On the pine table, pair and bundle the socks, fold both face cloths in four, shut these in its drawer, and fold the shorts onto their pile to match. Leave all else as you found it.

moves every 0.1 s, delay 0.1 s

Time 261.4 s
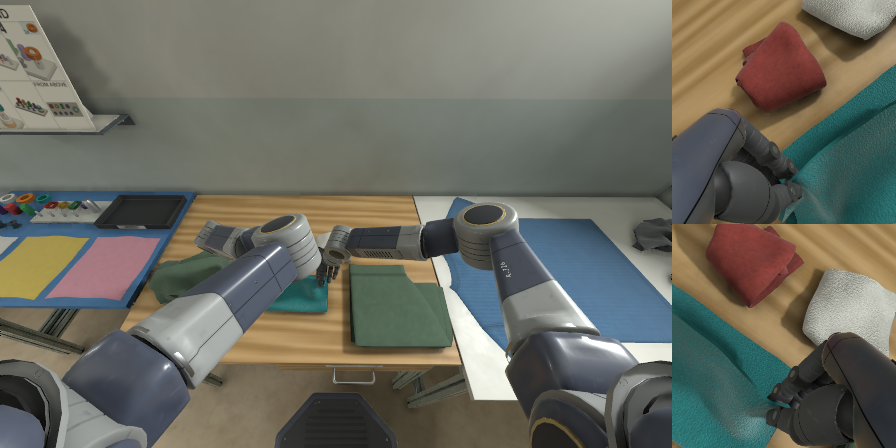C549 R487674343483590459488540591000t516540625i522551626m503550625r488547622l472549609e564580313 L439673346514590458485460410000t517459624i522448626m502454625r487453622l472451609e480579306 E500549

R501512511493503500500 L500512511493498500500
R501513510493502500500 L500513510493498500500
R501512509493502500500 L500512509493497501500
R500509506495502500500 L501509507495498501500
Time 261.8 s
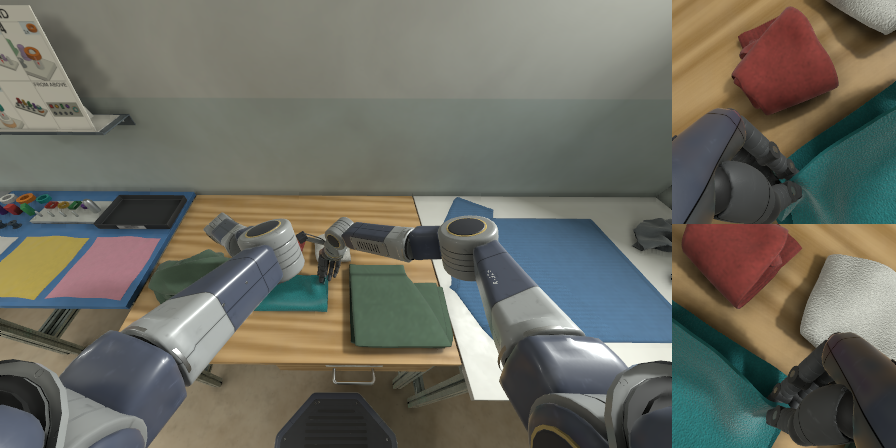C549 R488679348482584449491551586000t516541625i522551626m503550625r488547622l472549609e558587311 L439679350516584448488449415000t517458624i522448626m502454625r487453622l472451609e472584308 E500549

R501506503497502500500 L501506504497499500500
R501503501 L501503501499499500500
hold
L501498499
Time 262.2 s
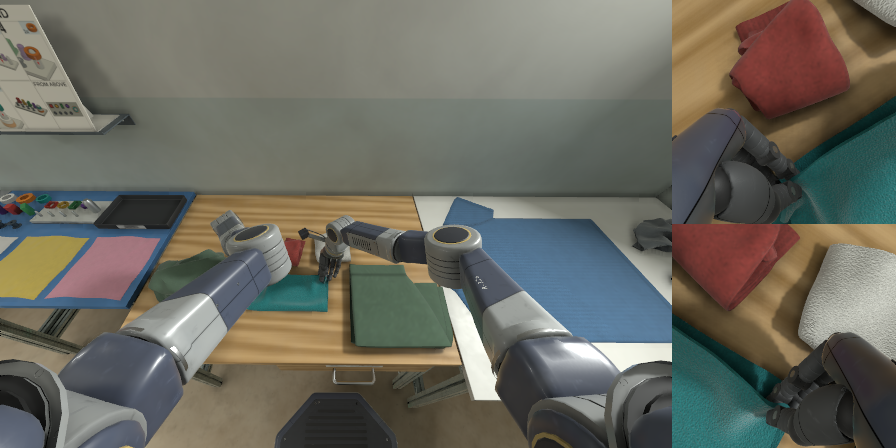C549 R488682350480581444493556583000t516541625i522551626m503550625r488547622l472549609e553590310 L440682353517580443490444418000t517458624i522448626m502454625r487453622l472451609e467588308 E500549

hold
R501499499
hold
hold
R502498498
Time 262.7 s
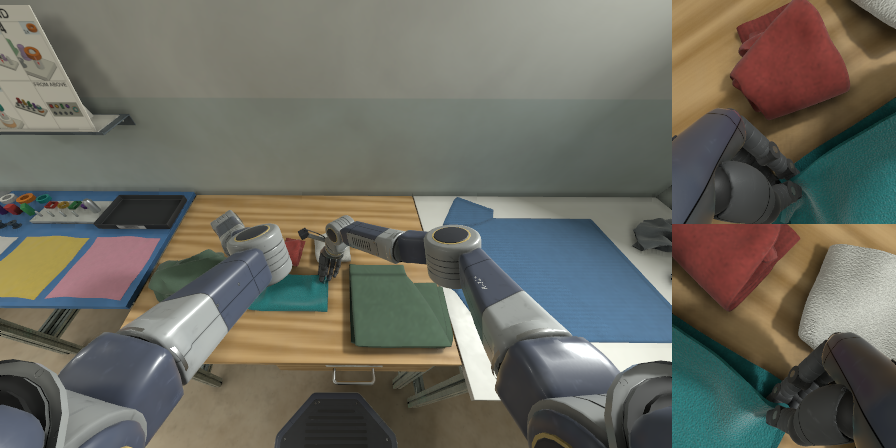C549 R488682350480581444493555583000t516541625i522551626m503550625r488547622l472549609e553590310 L440682353517581443490444418000t517458624i522448626m502454625r487453622l472451609e467587308 E500549

hold
R501499499
hold
hold
hold
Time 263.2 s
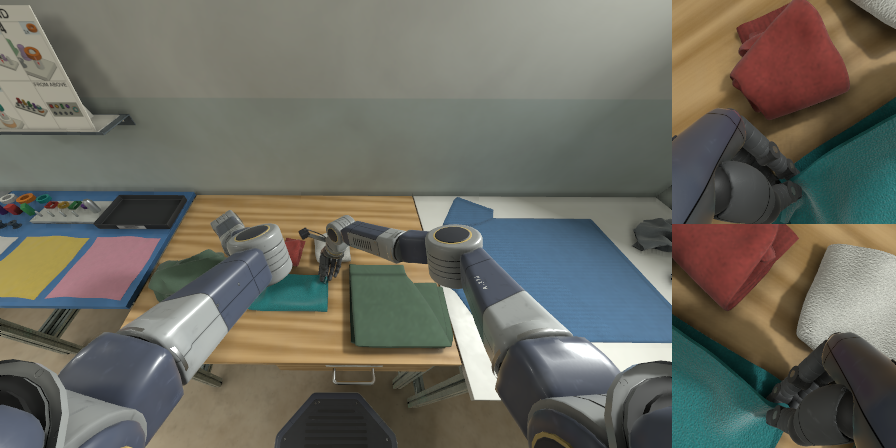C549 R488682350480581444493555583000t516541625i522551626m503550625r488547622l472549609e554590310 L440682353517581443490444418000t517458624i522448626m502454625r487453622l472451609e467587308 E500549

hold
Rt503533483i497481491m501493496r500502500l500502500 L500499499t502471485i497520491m502506496r500498500l500498500
R501498500t501515493i499498499m501503499r500507500l499507500 Lt500488494i499506497m502496499r500493500l500494500
R501497501t500495498i499509499m501512500r500512500l499512501 L499498500t499506499i499495498m501486500r500489500l500485500
R501497501t500489499i499507498m501512500r500515500l500514500 L499497501t498512500i499488500r500484500l500486500
R501497501t500486500i499513499m500512501r500510500l501509500 L499497502t498515501i499487499m501485500l500491500
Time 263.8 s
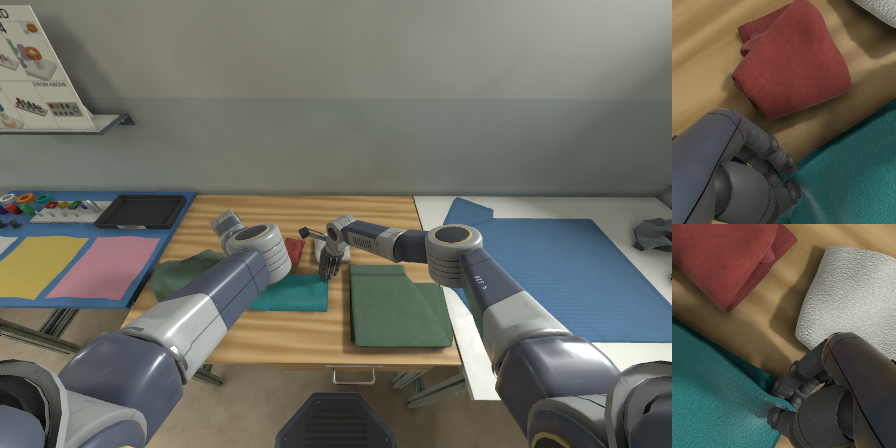C549 R488682351480581444493555583002t515540623i521556626m504557624r488555622l471558610e553590310 L439682353517581443490444418001t516460623i522444626m504445625r487445622l472441609e466587308 E500549

R501497502t500490501i500509500m500506501r500507500l501507499 L499497501i499492499m501491500l500494500
R501498501t500497501i500505501m500502501 L499497500t500503500i500499499m500496500
R501498500i500499500m500499500l500502500 L499498500t500499500i500502500
hold
